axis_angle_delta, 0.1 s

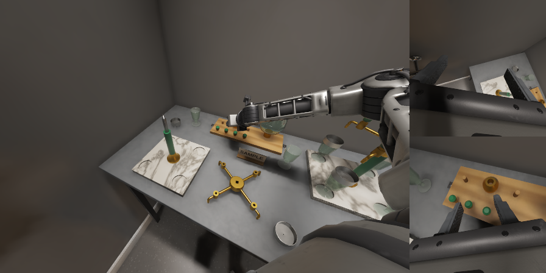R 572 -355 97, 68 -18 -71, -25 -97 0, 60. L 472 234 546, 67 21 -71, 29 -96 0, 110. Base. Head -20 43. Camera 118 -29 510, 69 -25 -68, -35 -94 0

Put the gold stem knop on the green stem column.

right position: 1.3 -3.4 -1.4; rotation: 0.03 -0.02 -1.00 0.9
left position: 0.0 0.0 0.0
base: 0.0 0.0 0.0
